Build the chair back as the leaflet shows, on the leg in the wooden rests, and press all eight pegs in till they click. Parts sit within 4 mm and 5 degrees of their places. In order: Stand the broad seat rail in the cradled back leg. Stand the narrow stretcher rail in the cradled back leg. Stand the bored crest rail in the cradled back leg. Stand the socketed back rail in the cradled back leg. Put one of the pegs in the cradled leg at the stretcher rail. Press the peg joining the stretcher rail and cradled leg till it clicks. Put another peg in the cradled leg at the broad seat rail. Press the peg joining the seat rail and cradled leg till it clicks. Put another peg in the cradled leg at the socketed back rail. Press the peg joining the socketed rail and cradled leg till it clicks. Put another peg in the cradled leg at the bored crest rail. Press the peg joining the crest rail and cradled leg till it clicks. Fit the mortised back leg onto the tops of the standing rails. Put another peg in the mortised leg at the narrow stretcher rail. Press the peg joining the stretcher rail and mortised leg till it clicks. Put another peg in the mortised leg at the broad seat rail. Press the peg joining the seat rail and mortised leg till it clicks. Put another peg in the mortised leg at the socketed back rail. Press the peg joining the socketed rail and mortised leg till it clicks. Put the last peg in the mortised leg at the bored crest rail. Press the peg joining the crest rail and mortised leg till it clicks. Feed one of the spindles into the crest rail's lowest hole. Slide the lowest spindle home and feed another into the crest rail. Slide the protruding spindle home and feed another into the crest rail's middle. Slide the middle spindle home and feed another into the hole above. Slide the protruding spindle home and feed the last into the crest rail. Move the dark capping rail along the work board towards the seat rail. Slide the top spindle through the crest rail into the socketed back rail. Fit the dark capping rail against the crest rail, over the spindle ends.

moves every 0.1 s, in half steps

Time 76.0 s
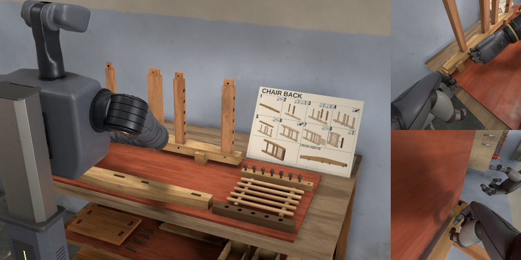C526 R404735720544546577411518541006t515532624i515562625m507544574r490540566l479539560e464688626 L352727721517597480424500435055t515488625i523419626m506418626r490459566l479461560e284645659

Rt500503500
Rt500503500i500496500
Rt500503500i500496500
Rt500503500i500496500
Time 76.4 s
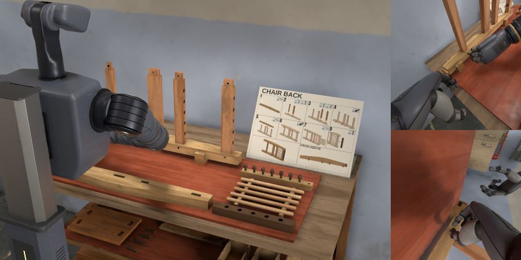C526 R403735719545546577411518541000t515536624i516557625m507544574r490540566l479539560e464688626 L352727721517597480424500435055t515488625i523419626m506418626r490459566l479461560e284645659

R501500502t500503500i501495500
R502500506t500504500i501495500
R504498509
R505498511t500504500
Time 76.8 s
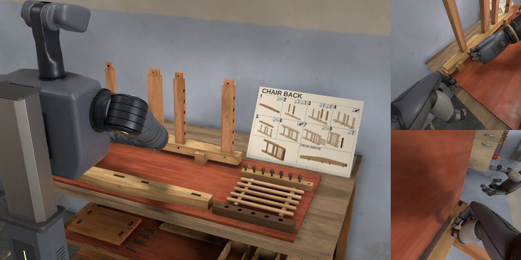C526 R404735721545546577411518541000t515539624i517553626m507544574r490540566l479539560e464688626 L352727721517597480424500435055t515488625i523419626m506418626r490459566l479461560e284645659

R506500508t500504500
R506500508t500503499i500495498m499500499r500500499
R508500512t500508497i501490496m500500497r500500497l500501498
R507500514t500512496i502486495l501500497e498490508
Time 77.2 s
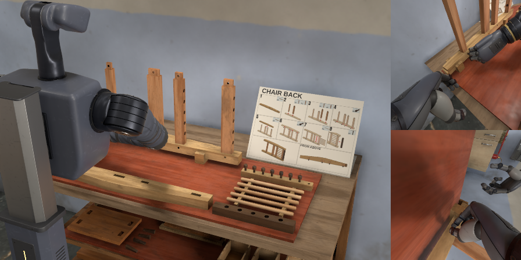C526 R404735722544546577411518541000t517540624i517551625m506544573r490540565l479539559e463687626 L352727721517597480424500435055t515488625i523419626m506418626r490459566l479461560e284645659

R508500516t500512496m500500497r500500497l501501497
R512500518m500500497r500500497l501501498
R514500522m500500497r500500497l501500498
R515502523m500500497r500500497l500500498
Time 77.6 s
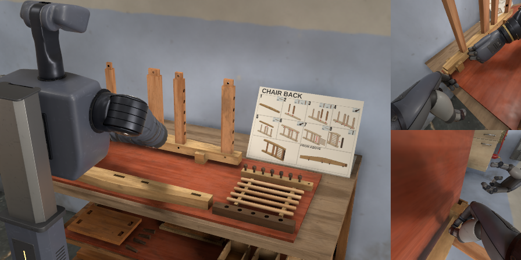C526 R404735723544547577410517541000t519539625i517549625m506544569r490540562l479540556e463686627 L352727720517597480424500435055t515488625i523419626m506418626r490459566l479461560e284645659

R517502525m500500497r500500497l500500498
R513502523m500500497l500500498
R511502517m500500497r500501497l500501498
Rm500500497l500501498
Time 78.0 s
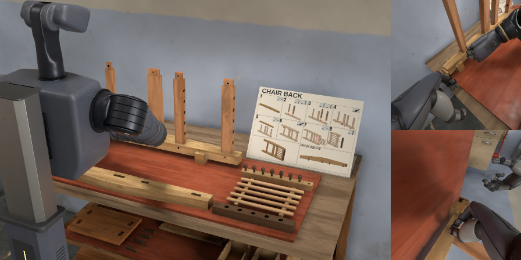C526 R405735725544546577411517541000t518539625i517549625m506544566r491540559l479540553e462685628 L352727721517597480424500435055t515488625i523419626m506418626r490459566l479461560e284645659

hold
Rm500501498r499501499l500501499
Rl500501499
R503502498r499501499 L514502496
R493500478 L533502488
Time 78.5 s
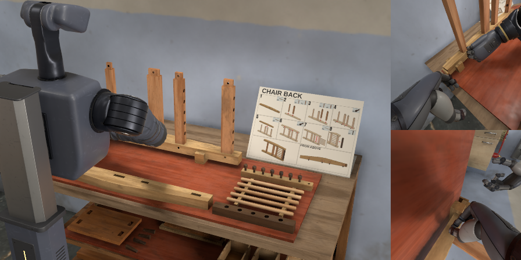C526 R406735725545546577411518541000t517539625i517549625m506545563r490541557l478542551e463686628 L353727720517597480424500435055t515488625i523419626m506418626r490459566l479461560e284645659

R500498457501506504500t499510496i501492497m500500501r500501500 L557500477
R522496440501512512500t499500499i500503500m500499505r500498502l501498503 L575498465
R554492440501518516500t499490500i498517502m500501507r500499506l501498506 L588496459
R579492450501524519500t499487500i498518500m500499509l501498507e571524455 L594498457
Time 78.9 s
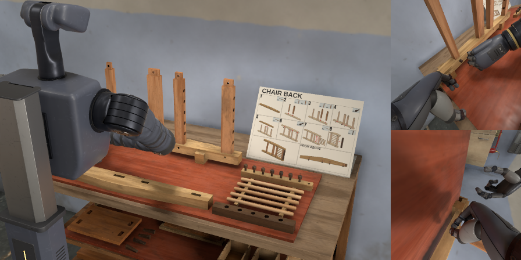C526 R410734714547549573413511548000t516538624i516553625m506544567r490540559l479540554e472691621 L368727714517597480424500435055t515488625i523419626m506418626r490459566l479461560e287646662

R592492458500526522500i498514500m500499507r500500504e573518451 L595500456e533500536
R595492459499528524500r500500502l500499503e569518445 L595500456500500500500e541500540
R595492459499528524500r500500502 L590498459
R595492459500526522500r500500502 L583500462500500500500
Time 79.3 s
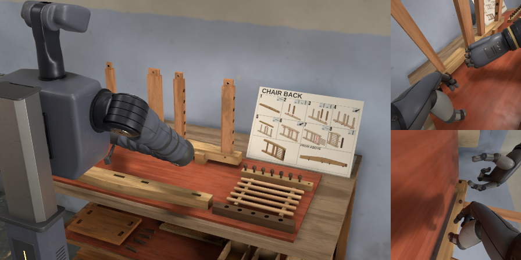C526 R431733704551559563424496565014t515527624i515567625m506544574r490540563l479539559e487695609 L389727704516597480424500435055t515488625i523419626m506418626r490459566l479461560e295646670

R595492459500526522500r500500502 L566500469
R595492459501528523500r500500502e554504437 L546500479
R595492459500528522500e552498437 L526500488
R595492459500528522500e549494436
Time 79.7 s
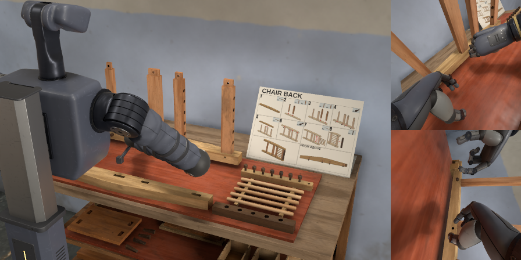C526 R452731694552568553441484579014t515526624i515567625m506544574r490540566l479539559e500696594 L399727699516597480424500435055t515488625i523419626m506418626r490459566l479461560e301649675

R593492460500526522500
R595492459500526522500
R595492459501528523500
R595490459501528523500
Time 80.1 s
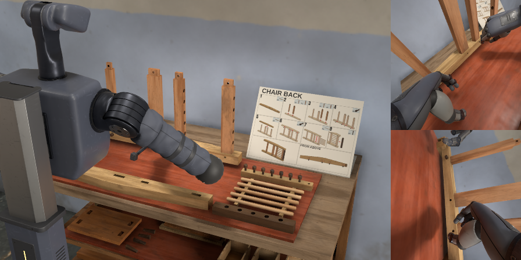C526 R473730684549576543462475589014t515526624i515567625m506544574r490540566l479539559e509694579 L400727699517597480424500435055t515488625i523419626m506418626r490459566l479461560e301649675

R595492459500526522500e541470439
R598492459500526522500e541464442 L500498500
R598492459501526523500e535464441
R597492457498526523500e532462443
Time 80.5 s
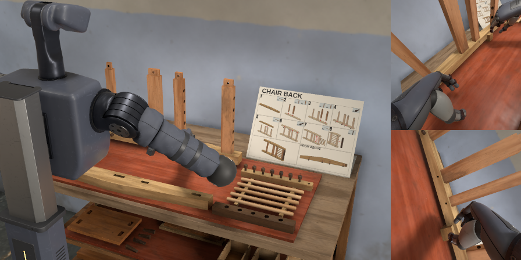C526 R494728675542584534485469594014t515526624i515567625m506544574r490540566l479539559e518687566 L400727699517597480424500435055t515488625i523419626m506418626r490459566l479461560e301649675

R595490459498526523500e530458447
R595492459501528523500e525456447 L500500500
R597492457501528523500
R597494457500526522500
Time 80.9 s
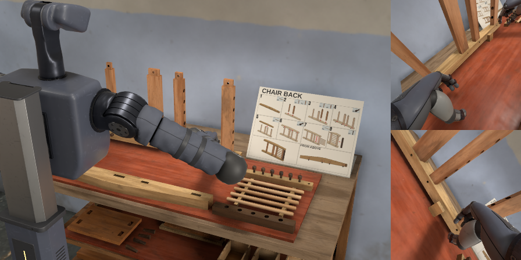C526 R515727665532591526510469594014t515526624i515567625m506544574r490540566l479539559e524677554 L400727699517597480424500435055t515488625i523419626m506418626r490459566l479461560e301649675

R597492457500526522500
R598492456499526524500
R599492458499526524500
R597492457500526522500
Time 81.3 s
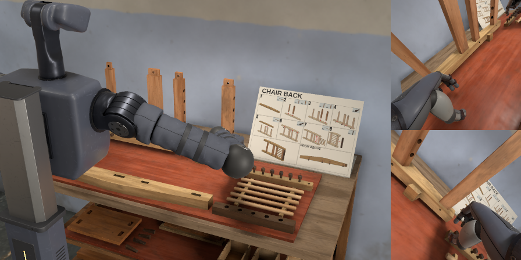C526 R536725655520596521534473590014t515526624i515567625m506544574r490540566l479539559e527666545 L400727699517597480424500435055t515488625i523419626m506418626r490459566l479461560e301649675

R597492457500526522500
R598494456501528523500
R598492456501528523500
R597492457498526523500
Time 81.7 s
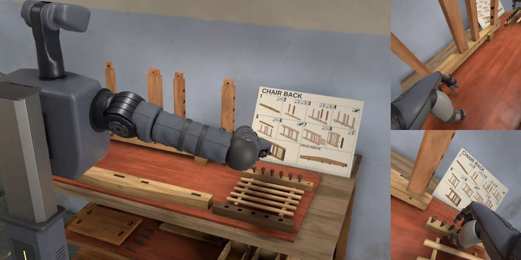C526 R557724645507598519556480580014t515526624i515567625m506544574r490540566l479539559e529657540 L400727699517597480424500435055t515488625i523419626m506418626r490459566l479461560e301649675

R597492457498526523500
R597494455500526522500
R598494456501526523500
R599494458501526523500
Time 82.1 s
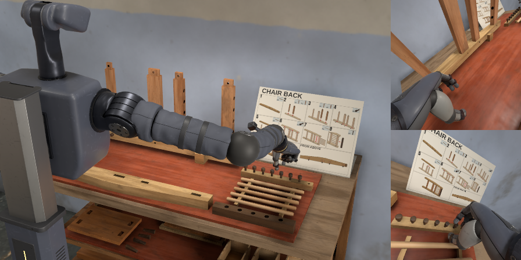C526 R578722635493598519573492568014t515526624i515567625m506544574r490540566l479539559e529655541 L400727699517597480424500435055t515488625i523419626m506418626r490459566l479461560e301649675

R587512476501522519500
R570534501499516513500
R544542519500510507500
R522536522
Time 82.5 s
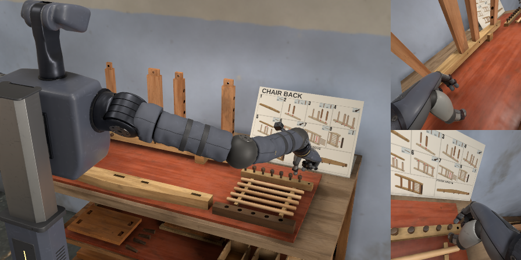C526 R593728634484597521581501558014t515526624i515567625m506544574r490540566l479539559e529663551 L400727699516597480424500435055t515488625i523419626m506418626r490459566l479461560e301649675

R508522516
R502508506499500498500
hold
R498500501
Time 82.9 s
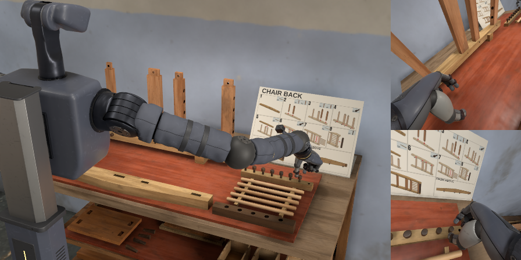C526 R594731636485597520582501558014t515526624i515567625m506544574r490540566l479539559e529666555 L400727699517597480424500435055t515488625i523419626m506418626r490459566l479461560e301649675

hold
hold
R500502500e503494501
R500510500
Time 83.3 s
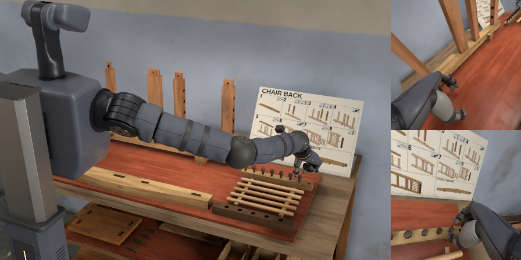C526 R594731636485597520582501558014t515526624i515567625m506544574r490540566l479539559e529665555 L400727699516597480424500435055t515488625i523419626m506418626r490459566l479461560e301649675

R498518501
R498520501
R500516500
R500508500
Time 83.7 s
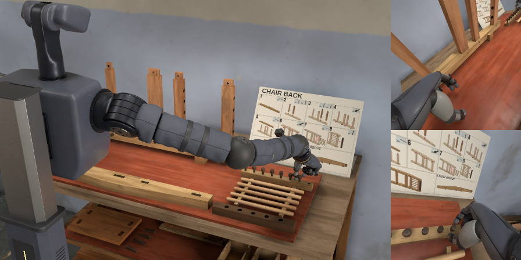C526 R594735636485597520582501558014t515526624i515567625m506544574r490540566l479539559e529667557 L400727699516597480424500435055t515488625i523419626m506418626r490459566l479461560e301649675

hold
hold
Rt500505500i501494500
hold
hold
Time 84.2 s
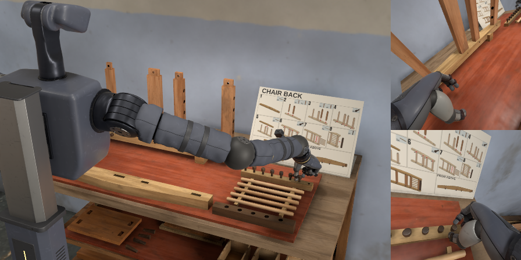C526 R594735636485597520582501558009t515530624i515563626m506543574r490540566l479539559e529667557 L400727699517597480424500435055t515488625i523419626m506418626r490459566l479461560e301649675

Rt500504500i500494500
R500500500t500504500i500495500
Rt500504500i500495500
Rt500502499i501497499
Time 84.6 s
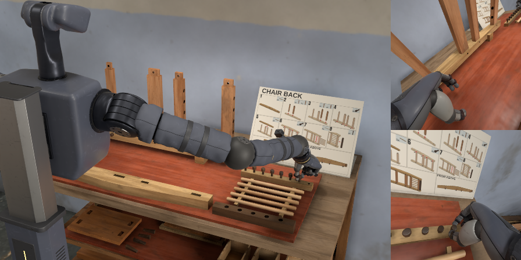C526 R594735636485597520582501558004t515532625i516559626m506543574r490540566l479539559e529667557 L400727699517597480424500435055t515488625i523419626m506418626r490459566l479461560e301649675

Rt500506498i501493497m500500498r500500499l500500499
Rt501510496i502489495m500500497r500500497l501500497
Rt501512496i502489496
Rm500500497r500500497
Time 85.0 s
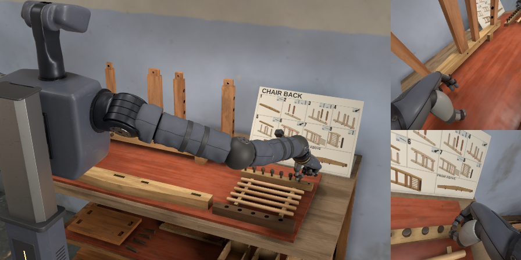C526 R594735636485597520582501558003t515533624i516557625m507544572r490540564l479539557e529667557 L400727699516597480424500435055t515488625i523419626m506418626r490459566l479461560e301649675

Rm500500497r500500497l501501497
Rm500500497
Rm500500497r500500497
Rt501510497m500500497r500501497l500500498
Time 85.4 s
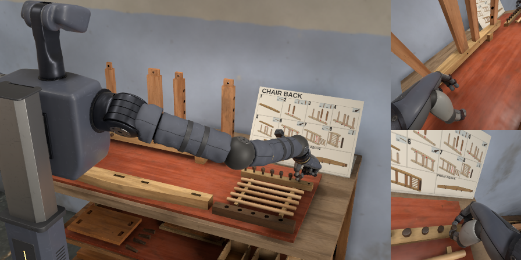C526 R594735636485597520582501558003t515533624i516558625m507544568r490540560l479540554e529667557 L400727699516597480424500435055t515488625i523419626m506418626r490459566l479461560e301649675

R500488500
R500470500m500500497r500501497l500500498
R498454497
R495446489
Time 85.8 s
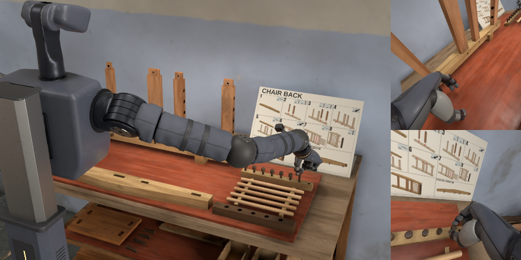C526 R594728636485597520582501558003t515533624i516558625m507544565r490541557l479540552e529664554 L400727699516597480424500435055t515488625i523419626m506418626r490459566l479461560e301649675

R488448472m500501498r500501499l500501499
R475454447
R455464446498494494500
R436476468497484485500t502511497r499501499l500501500
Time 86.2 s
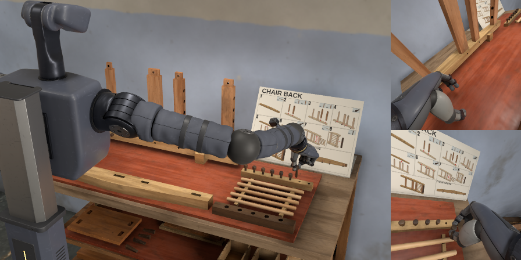C526 R587719626489598519580498560003t515533624i516558625m507545563r490542556l479541551e530653540 L400727699516597480424500435055t515488625i523419626m506418626r490459566l479461560e301649675

R426490497494476480500
R427500517493474478500
R431504526493474476500
R432506528493472476500
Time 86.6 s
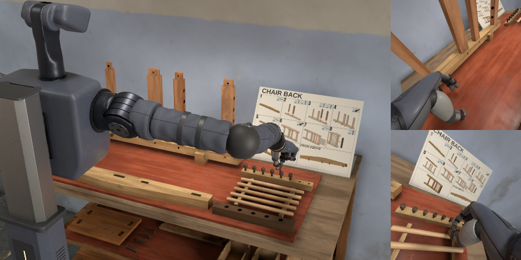C526 R572719630504599513565488575003t516533624i516558625m507545563r490543556l478542551e529646534 L400727699516597480424500435055t515488625i523419626m506418626r490459566l479461560e301649675

R432504528493472476500
R431504529493474476500
R432506528493474476500
R432506528493474476500
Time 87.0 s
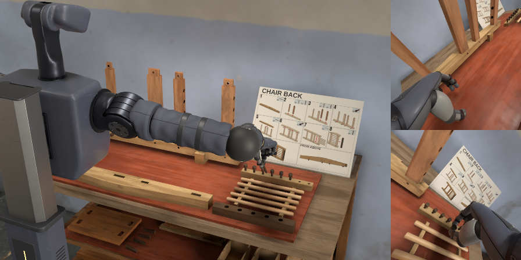C526 R557720636520597510546482587003t516533624i516558625m507545563r490543556l478542551e529648535 L400727699516597480424500435055t515488625i523419626m506418626r490459566l479461560e301649675

R432506528495474474500
R434506527495474474500
R434506527493474476500
R432506528492474474500
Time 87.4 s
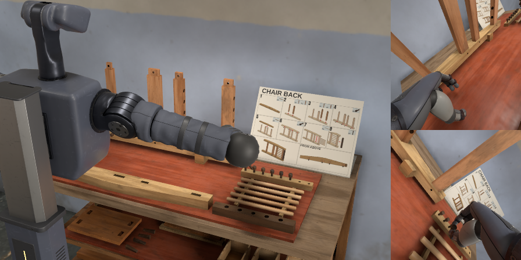C526 R543721642537592511523479595003t516533624i516558625m507545563r490543556l478542551e529654537 L400727699516597480424500435055t515488625i523419626m506418626r490459566l479461560e301649675

R431506526492472474500e500528522
R433506525493472476500
R434506527495474474500
R433508525493474476500
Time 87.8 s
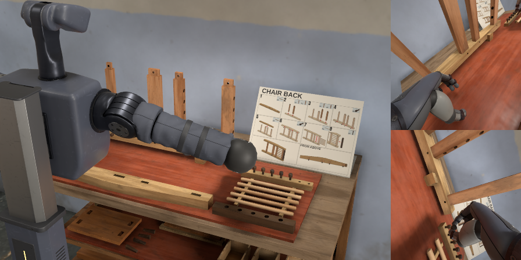C526 R529722648552584516500482598003t516533624i516558625m507545563r490543556l478542551e528661542 L400727699517597480424500435055t515488625i523419626m506418626r490459566l479461560e301649675

R433506525493474476500
R434506527495474474500
R434506527494474473500
R436506526492474474500
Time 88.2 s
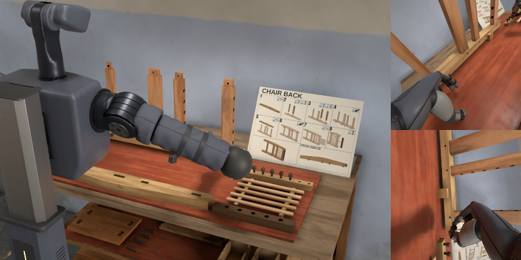C526 R515723655564574523477489597003t516533624i516558625m507545563r490543556l478542551e526670549 L400727699516597480424500435055t515488625i523419626m506418626r490459566l479461560e301649675

R434506524493474476500
R434508524493474476500
R434508524493474476500e487530542
R436506526493474476500e487526545
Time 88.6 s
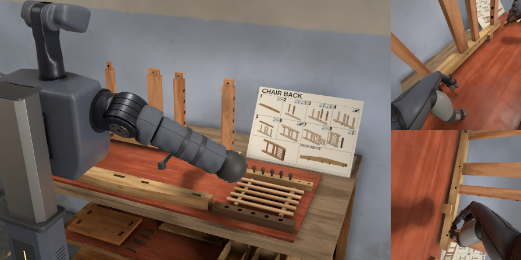C526 R501724661571562533457501590003t516533624i516558625m507545563r490543556l478542551e523678558 L400727699516597480424500435055t515488625i523419626m506418626r490459566l479461560e301649675

R436506526494474473500e484528544
R434508524494472473500
R434508524493472476500
R437506525493474476500
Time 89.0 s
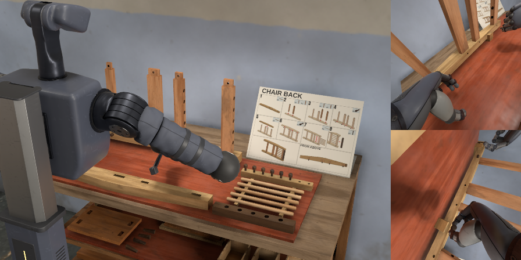C526 R486725667574550545441515579003t516533624i516558625m507545563r490543556l478542551e520684567 L400727699516597480424500435055t515488625i523419626m506418626r490459566l479461560e301649675

R437506525493474476500
R437508525493474476500
R437508525493474476500
R437506525493474476500
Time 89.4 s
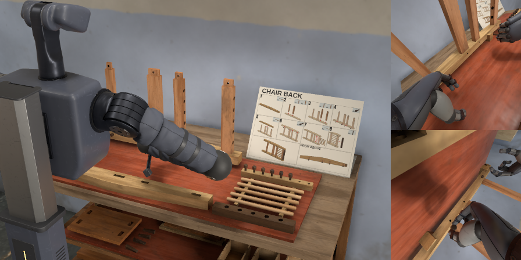C526 R473726673573538557432532566003t516533624i516558625m507545563r490543556l478542551e514689578 L400727699516597480424500435055t515488625i523419626m506418626r490459566l479461560e301649675

R436506523493474476500e478506553
R437506525493474476500e479502555
R440506525493472476500
R439506524493472476500
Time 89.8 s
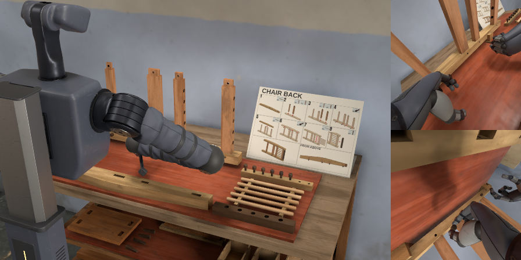C526 R459727679566528570427549549003t516533624i516558625m507545563r490543556l478542551e509690589 L400727699516597480424500435055t515488625i523419626m506418626r490459566l479461560e301649675

R437506525493474476500
R439508528492474474500
R458518538494478480500
R487534552497486488500
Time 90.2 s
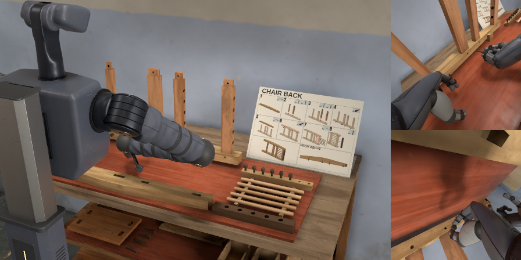C526 R448730687557520580430563534003t516533624i516558625m507545563r490543556l478542551e503690600 L399727699517597480424500435055t515488625i523419626m506418626r490459566l479461560e301649675

R508538552498494494500
R514528539
R510514522
R506504508
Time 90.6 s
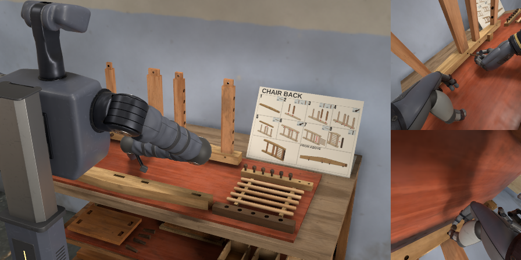C526 R450735695556520580431564533003t516533624i516558625m507545563r490543556l478542551e500690604 L400727699516597480424500435055t515488625i523419626m506418626r490459566l479461560e301649675

R502500503
hold
hold
hold
R502500503
